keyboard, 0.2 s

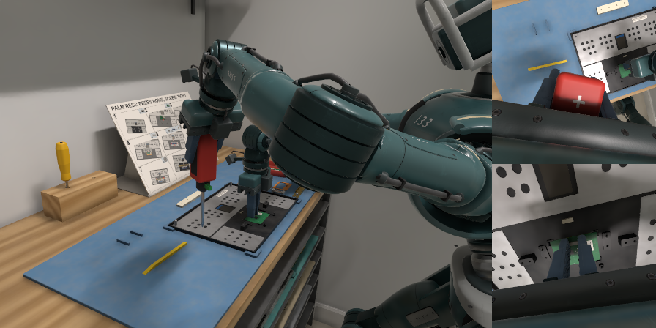R 40 434 849, 0 100 1, 43 0 90, 13. L -79 216 664, -25 90 36, 82 0 57, 42. Base. Camera 458, 2 33 94, 100 -5 0

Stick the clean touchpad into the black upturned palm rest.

R> f1 x13 L> x10
